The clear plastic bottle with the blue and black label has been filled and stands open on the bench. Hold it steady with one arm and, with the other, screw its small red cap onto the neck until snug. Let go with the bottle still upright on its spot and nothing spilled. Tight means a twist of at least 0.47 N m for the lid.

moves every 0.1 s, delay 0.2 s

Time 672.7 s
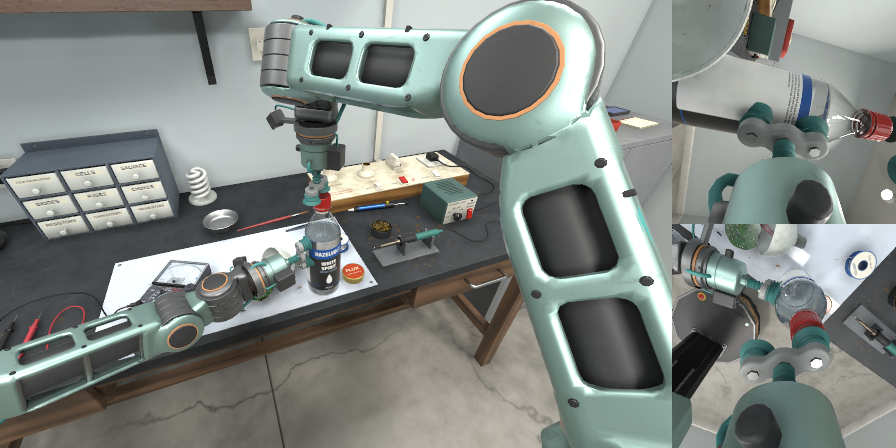C537 R493576369499600497532503595040e536517311 L486611370579499562499400500000e391592284

R501506499500500500460
R501507499
R501506499
R501504500
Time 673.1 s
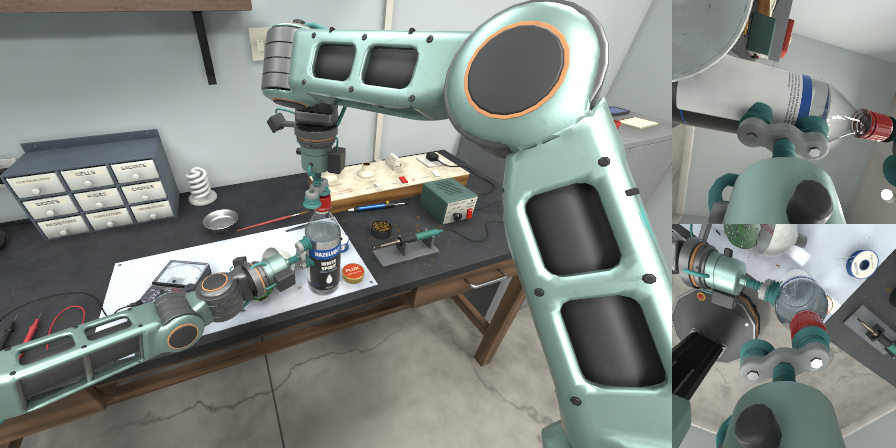C537 R493578369499600497532503595040e537518312 L486611370579499562499400500000e391592284

R501502500
hold
R500502500
hold
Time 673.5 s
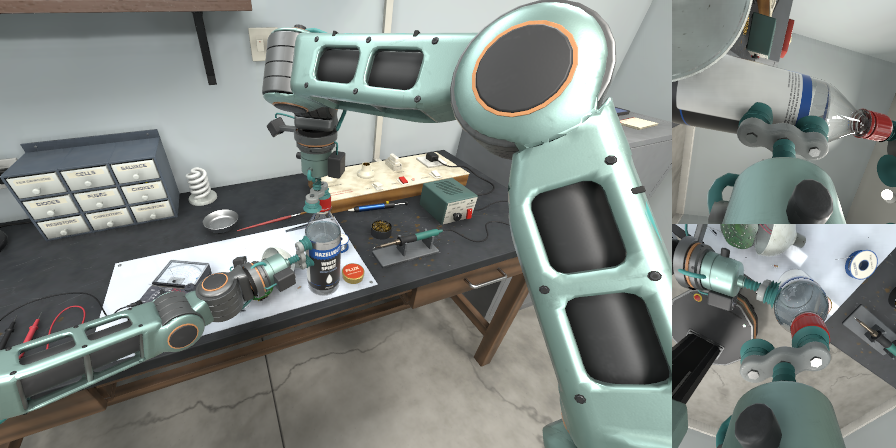C537 R493580369500600499532501595000e538518313 L486611370579499562500400499000e391592284

R501503500497501501500
R500506501497508501500
R498510502497516502500
R498511503497521502500e501506507
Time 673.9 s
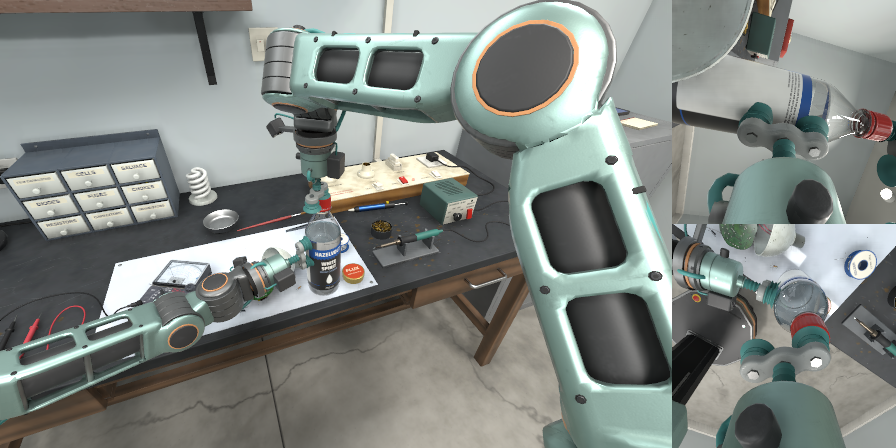C537 R492580369500600500536500593000e538518313 L486611370579499561499400499000e391593284

R498512504496522502500
R499511505496522503500
R499511505496520503500e499507507
R500511504496513503500e499504504
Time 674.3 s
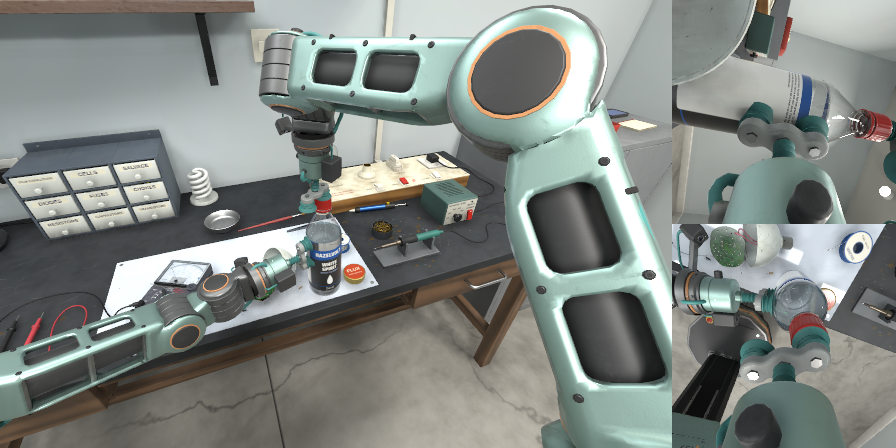C537 R492580370501600501558499581000e539519315 L487612371579498561499400499000e393594285

hold
hold
hold
R501507502497501503530
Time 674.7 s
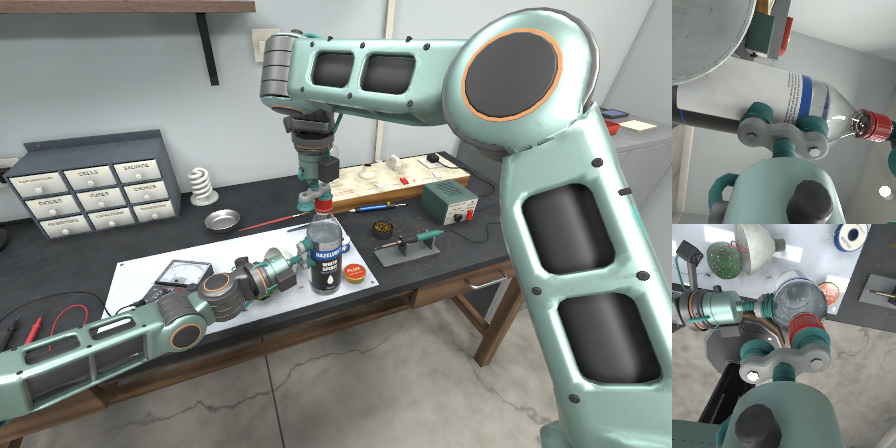C537 R492581371501600501569499573000e539519315 L487612371579498561499400499000e394594285

R501504502
R501502502497500503500
R501498501498499502500
R500486498
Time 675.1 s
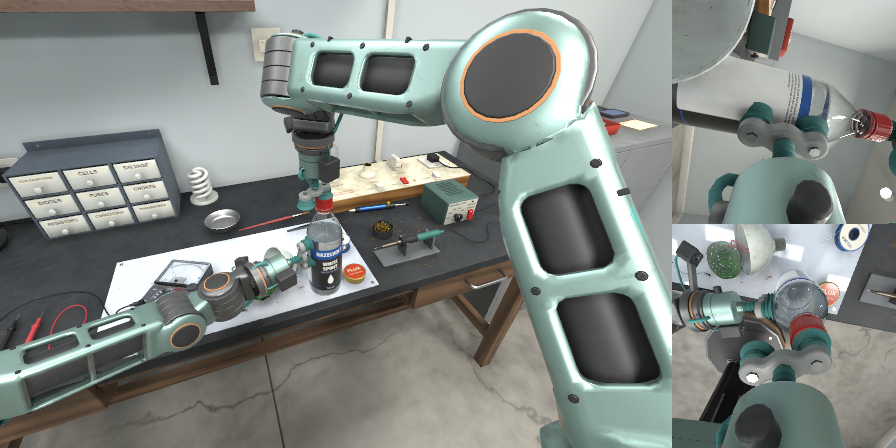C537 R492581371500600499569501573040e538519314 L487611370579499562499400500000e393593285

R499476494
R507471484500500501500
R518472472502500502500e532474479
R525478462508501504500e564472479
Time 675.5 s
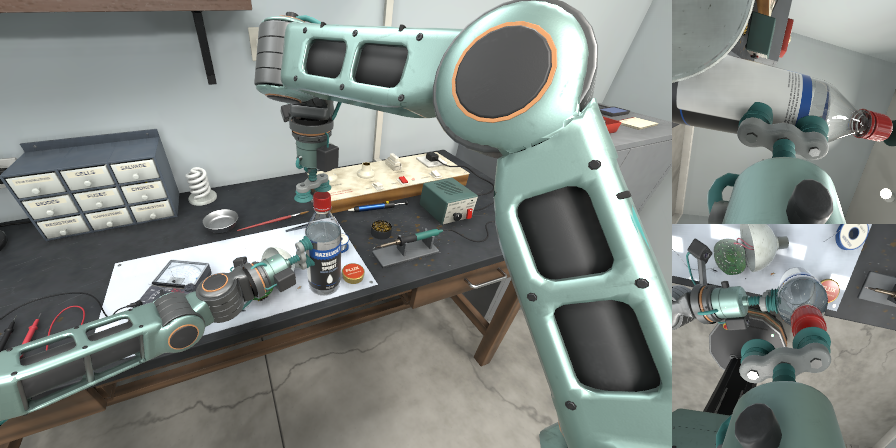C537 R491574369499600498568502573040e535517311 L486611370579499562499400499000e392593284

R526483456514501507500e585481482
R525484453518500510500e588492483 L502497500
R524485455518500509500e575500480 L501494500
R520488463515500507500e555502480 L500492500
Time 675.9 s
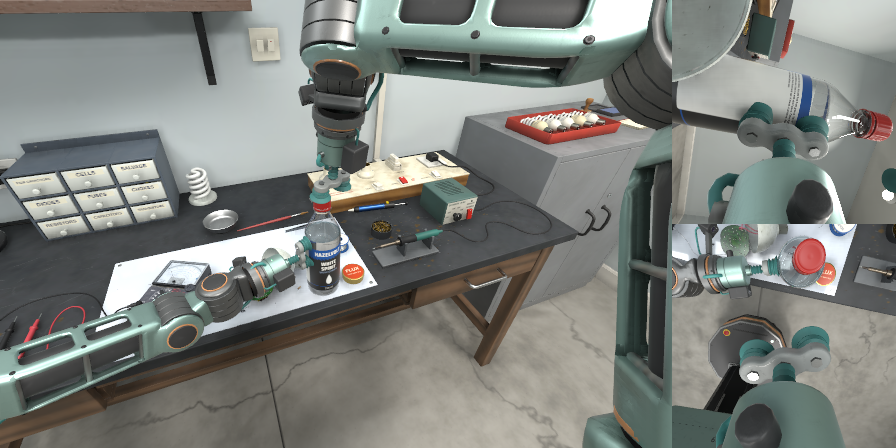C537 R501565352491599514569496573040e559507303 L486611370579500562500400499000e391592284

R515492472510500505500 L500492500
R507497485505500503500 L500494500
R502500496 L500497500
hold
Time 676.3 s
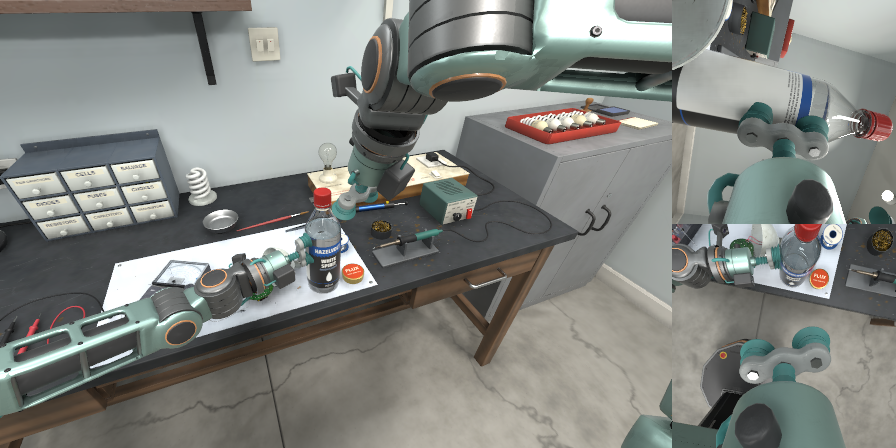C537 R508560338481592534569488571040e585508294 L486609370579500562500400500000e391591284

R500500500
hold
hold
L500498499
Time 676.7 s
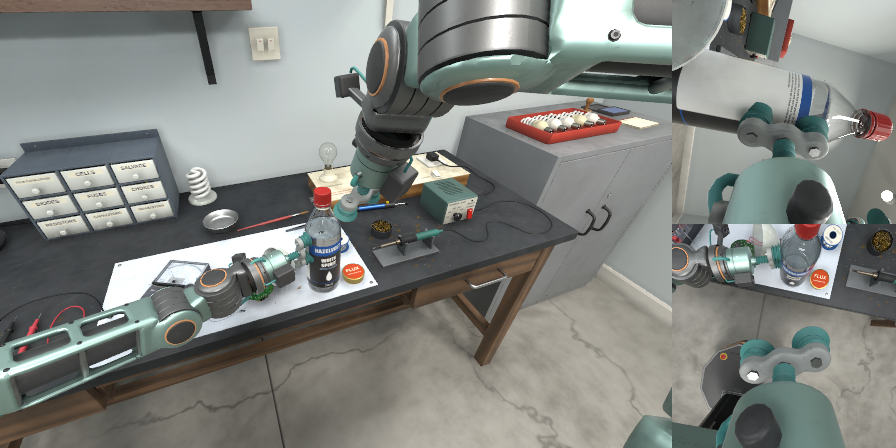C537 R509560337481592534569488571040e586508294 L486609370579500562500400500000e391590284

R501499499 L498498498
hold
L499498499
Le499503499
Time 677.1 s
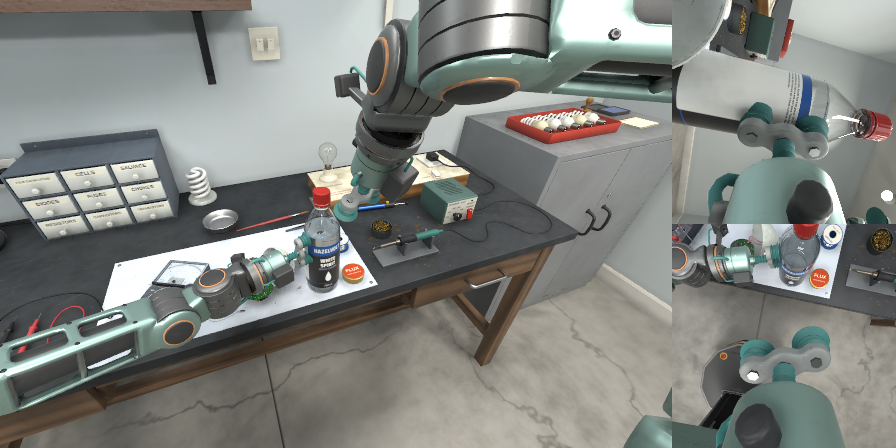C537 R509560337481592534569488571040e586508293 L486609369579500562500400500000e390590283

hold
hold
L501491499
L501482499
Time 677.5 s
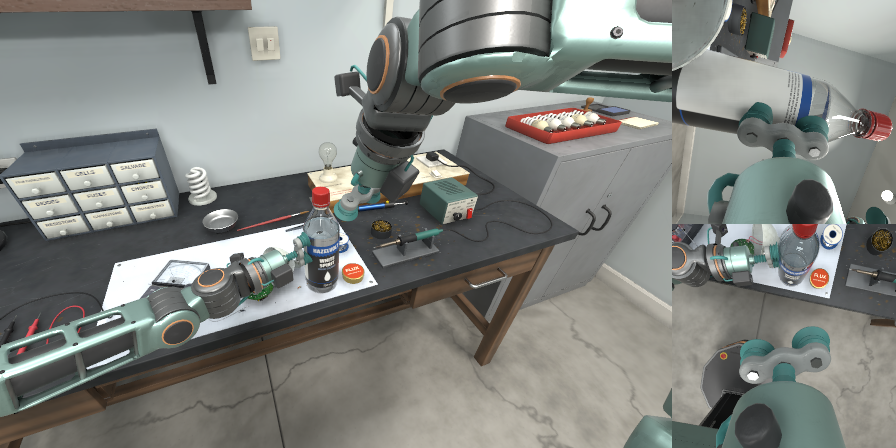C537 R509560337481592534569488571040e586508293 L485609369579500562500400500000e390591283

L501471499
L500464499
L498458505
L494458513
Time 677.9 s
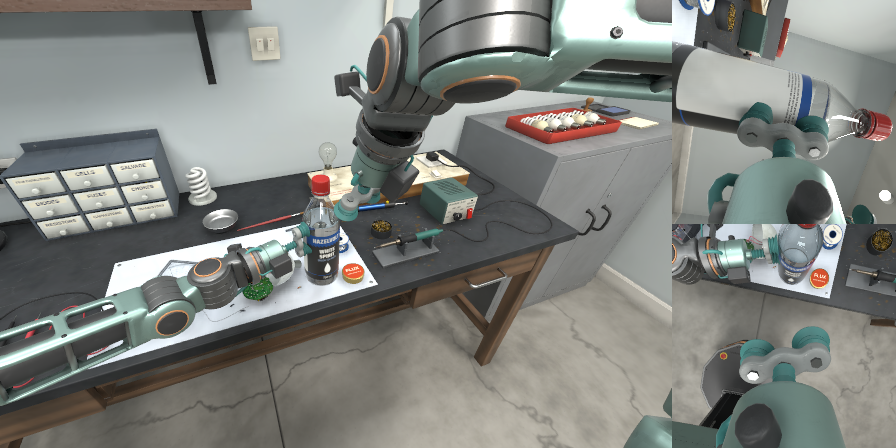C537 R509560337481592534569488571040e586508293 L485598369579500562500400500000e389584283

L489469523
L483483533
L480493539
L479497541
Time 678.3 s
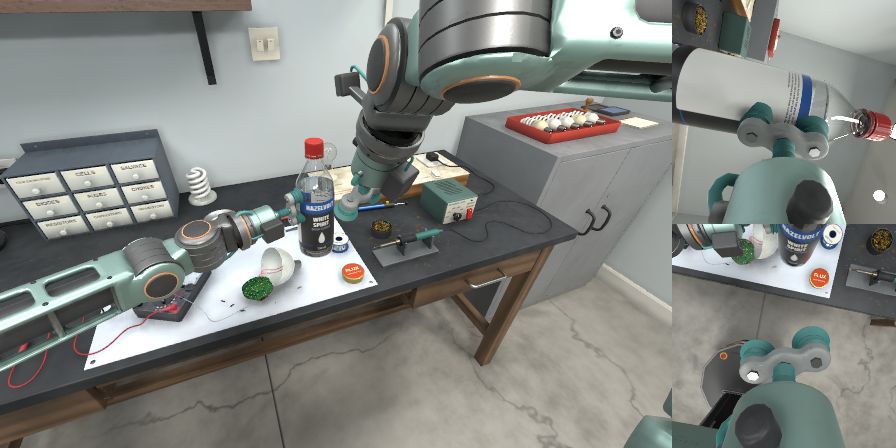C537 R509560337481592534569488571040e586508293 L482586377579500561500400500000e390577284

L480499541
L480500540
L481508537
L483519533
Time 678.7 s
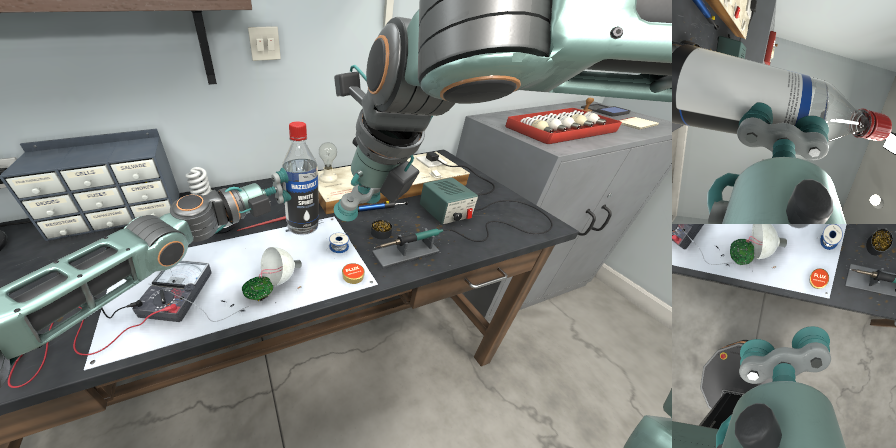C537 R509560337481592534569488571040e586508293 L473585395579500561500400500000e399578289

L489530522
L495537511
L499537503
L500532500
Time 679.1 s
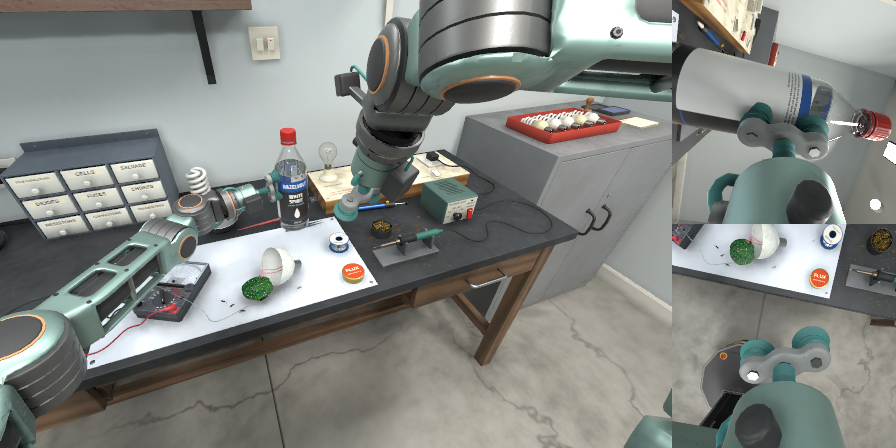C537 R509560337481592534569488571040e586508293 L466594406579500561500400500000e413586295

L500523500
L501516500
L501511499
L501508499
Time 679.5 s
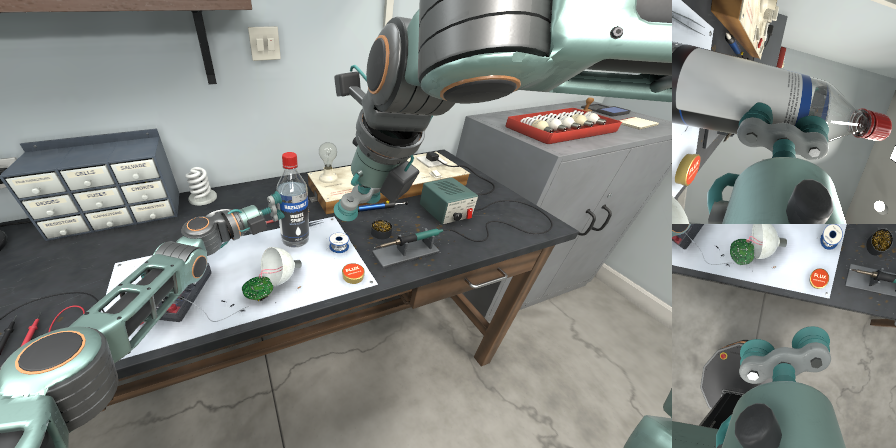C537 R509560337481592534569488571040e586508293 L466608407579500562500400500000e419596296

L501504499
hold
L501501500
hold
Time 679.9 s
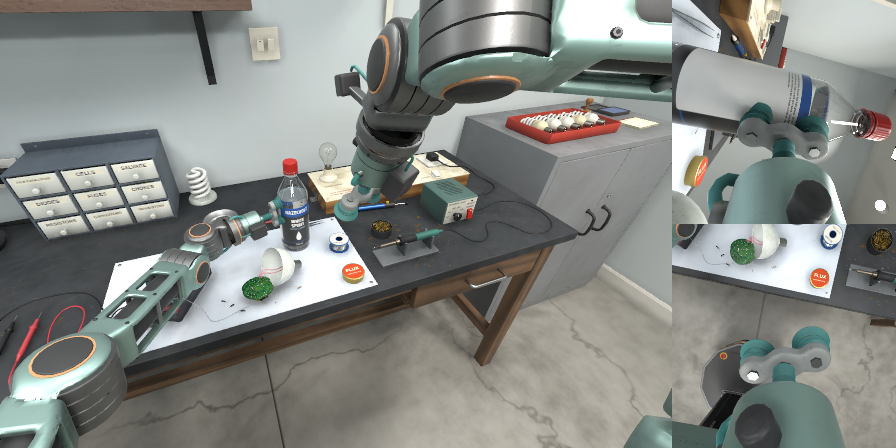C537 R509560337481592534569488571040e586508294 L466611407579499562500400499000e421598296

L501502500499500501530
hold
hold
hold
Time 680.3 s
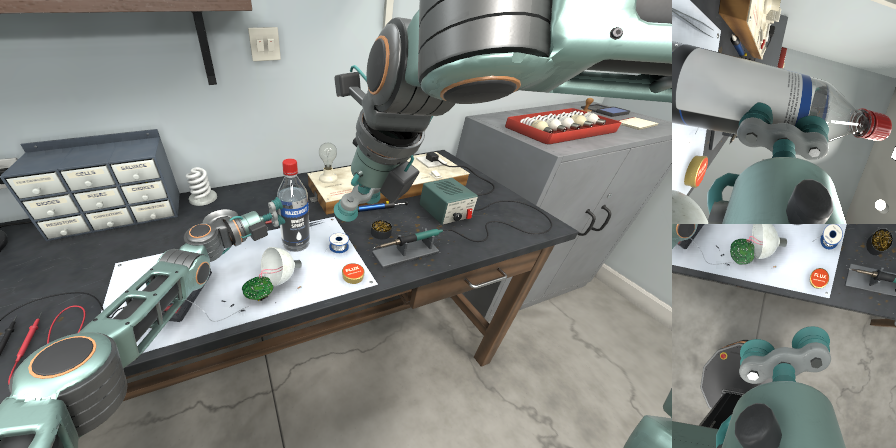C537 R509560337481592534569488571040e586508294 L466611407579499562499400499000e421599296

hold
hold
hold
L495499496
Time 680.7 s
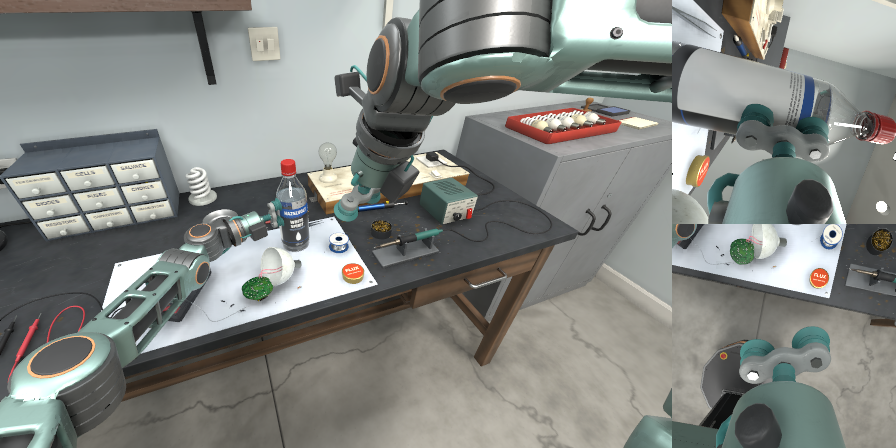C537 R509560337481592534569488571040e586508294 L466611407579500562500400500040e420598296

L487499490
L479496484499500501500
L475492480497501504500
L473486478493501509500
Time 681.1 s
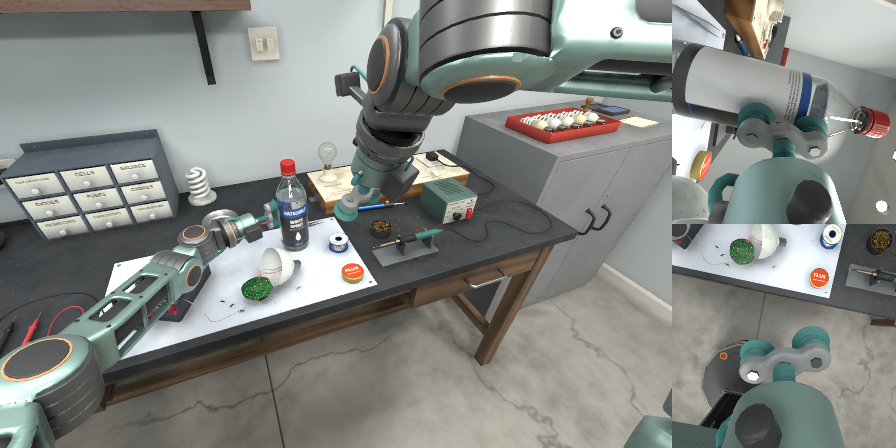C537 R509560337481592534569488571040e586508293 L462611404578501562501400500040e414597294

L472481477489501514500e459454481
L475480479489500514500
L481483484491500511500
L489491492494501507500
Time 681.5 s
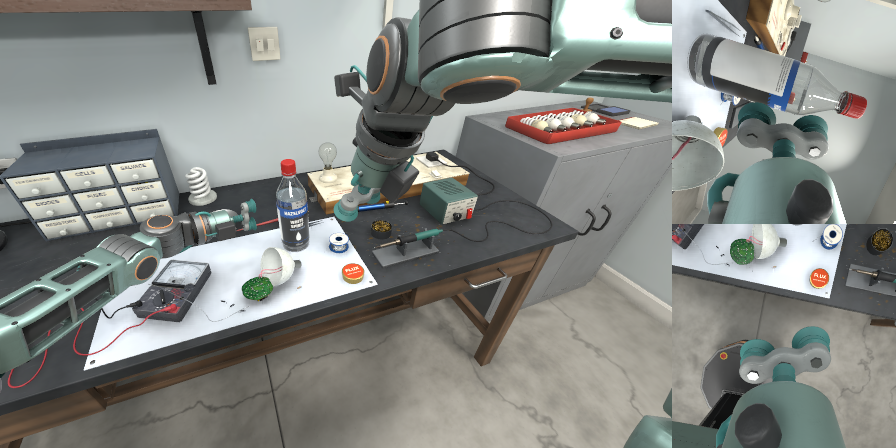C537 R509560337481592534569488571040e586508294 L449604394577522560517402513040e392579285

L496496498
L499500500
hold
hold
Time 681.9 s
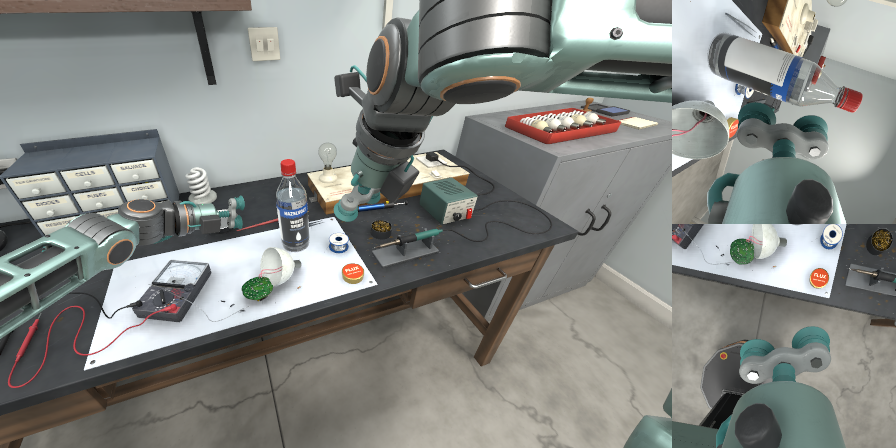C537 R509560337481592534569488571040e586508293 L446601392575530559523404518040e390573284

hold
hold
L501500501
hold
hold
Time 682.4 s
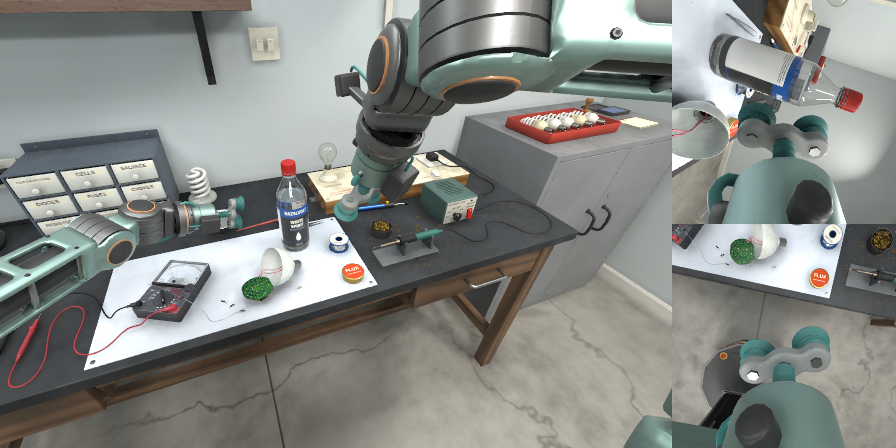C537 R509560337481592534569488571040e586508293 L446601392576530559523404518040e391573284

hold
hold
hold
hold
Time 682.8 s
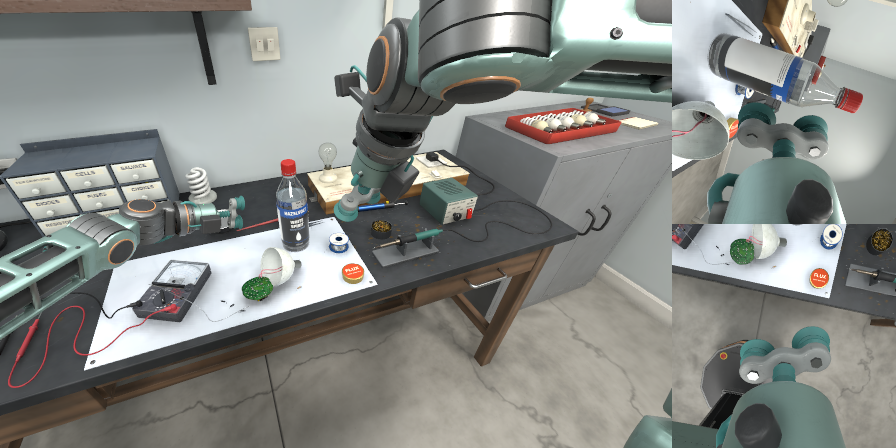C537 R509560337481592534569488571040e586508293 L446601392576530559523404518040e391573284

hold
hold
hold
hold
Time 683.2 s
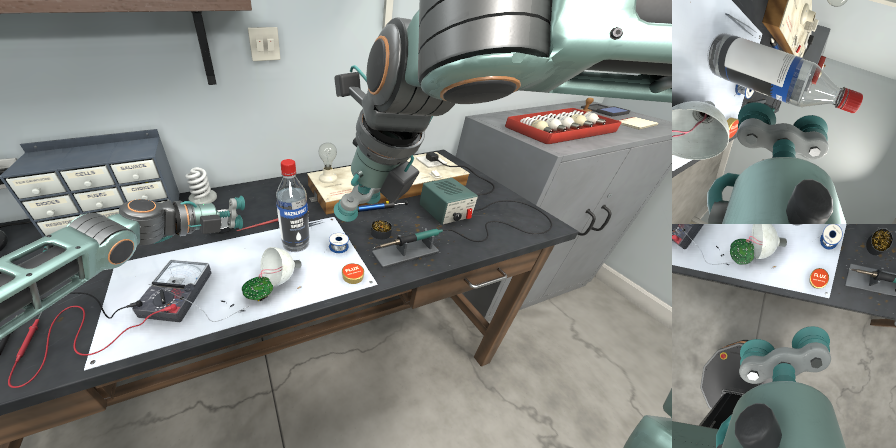C537 R509560337481592534569488571040e586508293 L446601392576530559523404518040e391573284

done
